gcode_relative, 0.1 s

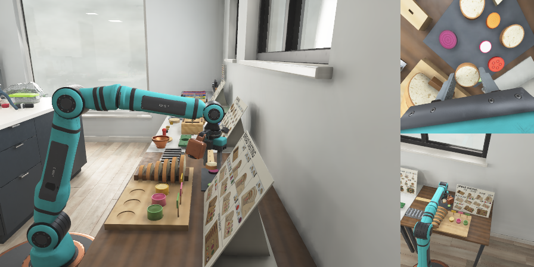R 743 -221 83, 0 0 -100, 63 -78 0, 53. Base. Camera 318 -1196 520, 34 90 -27, 94 -35 1

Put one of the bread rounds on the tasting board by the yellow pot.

G91 G1 X-5.0 Y-0.7 Z11.1 A0.0 B0.0 C0.0 S49.1
